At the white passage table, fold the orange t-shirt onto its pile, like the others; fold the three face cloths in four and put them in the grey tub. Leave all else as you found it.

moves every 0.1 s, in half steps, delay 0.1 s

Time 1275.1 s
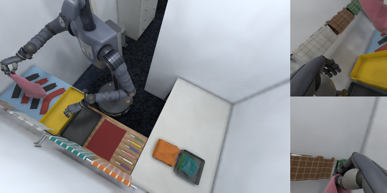C568 R295718361475570433428440465000t513542624i522550626m503550626r488547622l473549609e327724480 L385770312463587468583547530046t515484624i521422625m504423625r487422621l472420609e499752358

R554490486493478512500
R558492487491478512500
R560494488491478512500e509504510
R562496487492478510500
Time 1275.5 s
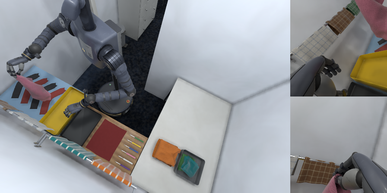C568 R308716358480564426441432457000t513542624i522550626m503550626r488547622l473549609e329725482 L385770313463587468583547530046t515484624i521422625m504423625r487422621l472420609e499752358

R562498489492478510500
R557498491495482509500
R548498492495484507500
R537500492495488507500
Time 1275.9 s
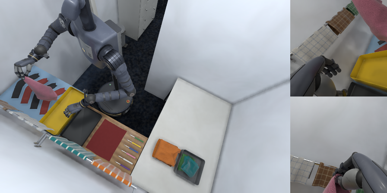C568 R321715356487559420453426453000t513542624i522550626m503550627r488547622l473549609e331727483 L385770313463587468583547530046t515484624i521422625m504423625r487422621l472420609e499752358

R525502494497492503500
R511500498497496501500
hold
hold
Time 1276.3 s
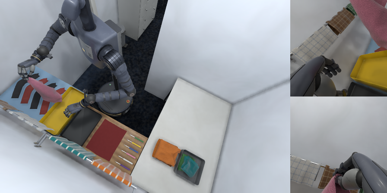C568 R326715355490556418457423453000t513542624i522550626m503550627r488547622l473549609e333729483 L385770312463587468583547530046t515484624i521422625m504423625r487422621l472420609e499752358

R500500500
hold
hold
hold
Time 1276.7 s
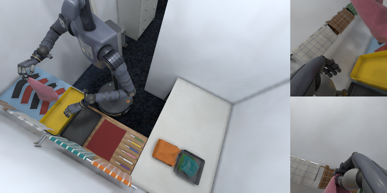C568 R326715355490557418457423453000t513542624i522550626m503550627r488547622l473549609e333729483 L385770313463587468583547530046t515484624i521422625m504423625r487422621l472420609e499752358

hold
hold
hold
hold
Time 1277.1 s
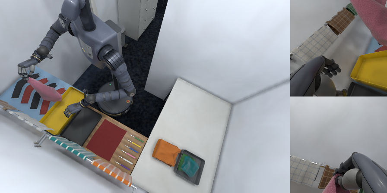C568 R326715355490557418457423453000t513542624i522550626m503550627r488547622l473549609e333729483 L385770313463587468583547530046t515484624i521422625m504423625r487422621l472420609e499752358

hold
hold
hold
hold
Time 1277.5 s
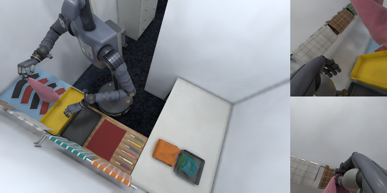C568 R326715355490557418457423453000t513542624i522550626m503550627r488547622l473549609e333729483 L385770313463587468583547530046t515484624i521422625m504423625r487422621l472420609e499752358

hold
hold
hold
hold
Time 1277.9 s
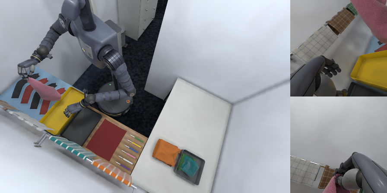C568 R326715355490557418457423453000t513542624i522550626m503550627r488547622l473549609e333729483 L385770313463587468583547530046t515484624i521422625m504423625r487422621l472420609e499752358

hold
hold
hold
hold
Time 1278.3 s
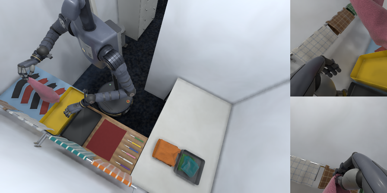C568 R326715355490557418457423453000t513542624i522550626m503550627r488547622l473549609e333729483 L385770313463587468583547530046t515484624i521422625m504423625r487422621l472420609e499752358

hold
hold
hold
hold
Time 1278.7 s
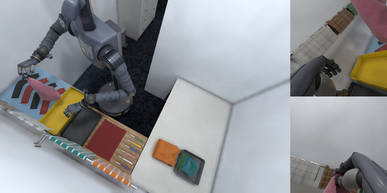C568 R326715355490557418457423453000t513542624i522550626m503550627r488547622l473549609e333729483 L385770313463587468583547530046t515484624i521422625m504423625r487422621l472420609e499752358

hold
hold
hold
hold
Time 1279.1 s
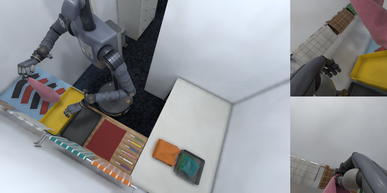C568 R326715355490557418457423453000t513542624i522550626m503550627r488547622l473549609e333729483 L385770313463587468583547530046t515484624i521422625m504423625r487422621l472420609e499752358

hold
hold
hold
hold
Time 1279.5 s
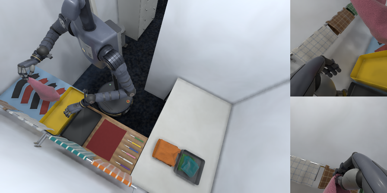C568 R326715355490557418457423453000t513542624i522550626m503550627r488547622l473549609e333729483 L385770313463587468583547530046t515484624i521422625m504423625r487422621l472420609e499752358

hold
hold
hold
hold
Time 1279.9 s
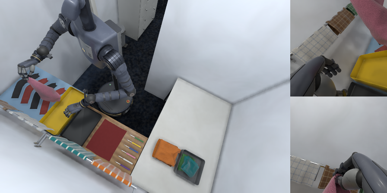C568 R326715355490557418457423453000t513542624i522550626m503550627r488547622l473549609e333729483 L385770313463587468583547530046t515484624i521422625m504423625r487422621l472420609e499752358

hold
hold
hold
hold
